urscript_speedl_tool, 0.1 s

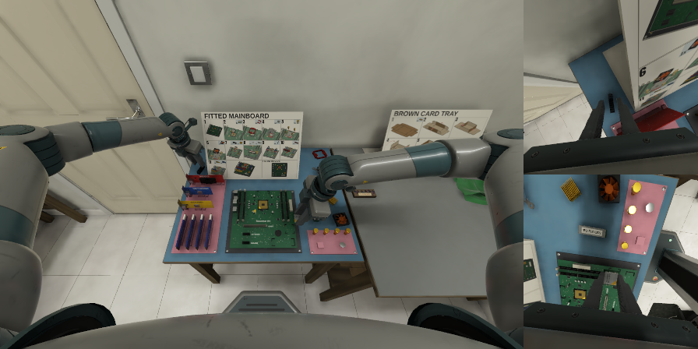R 133 625 293, -20 98 0, 0 0 -100, 29. L -294 666 585, 7 98 20, 94 0 -35, 29. Base. Head 0 52. Camera 722, 0 79 61, 100 0 0

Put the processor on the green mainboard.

speedl(in_tool([-0.178, -0.127, 0.069, 0.02, 0.32, -0.01]), a=5) # right
rq_move(254) # right
speedl(in_tool([0.000, 0.000, 0.000, 0.00, 0.00, 0.00]), a=5) # left
rq_move(196) # left
set_base([0.000, 0.000, 0.00])
set_head([0.00, 0.00])
